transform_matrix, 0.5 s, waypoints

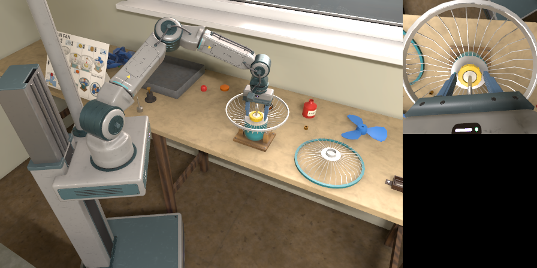R 610 201 902, 0 0 -100, -91 42 0, 64. Base. Camera 369 -856 1753, 1 75 -66, 100 -5 -5
matrix: -0.425 -0.905 -0.004 0.610 -0.905 0.425 -0.001 0.201 0.002 0.004 -1.000 0.902; gripper: 0.064
base: 0.000 0.000 0.000

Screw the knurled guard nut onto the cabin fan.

matrix: 0.334 -0.942 -0.004 0.612 -0.942 -0.334 -0.005 0.199 0.003 0.006 -1.000 0.902
base: 0.000 0.000 0.001
